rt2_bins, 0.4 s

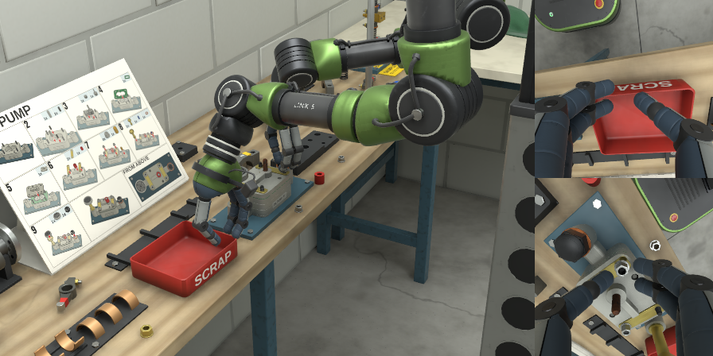R 415 -34 895, -3 2 -100, -85 52 4, 20, tips 0 -19 145, 12 18 147, -12 18 146. L 368 255 892, -1 -5 -100, 26 96 -5, 20, tips 0 19 146, 12 -18 147, -12 -18 147. Base. Camera -284 1150 1578, 47 -75 -47, -86 -51 -3

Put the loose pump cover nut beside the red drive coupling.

0 128 127 122 127 129 129 215 128 128 128 128 128 128 128 128 128 128 128 128 128 128 128 215 128 128 128 128 128 128 128 128 128 128 128 128
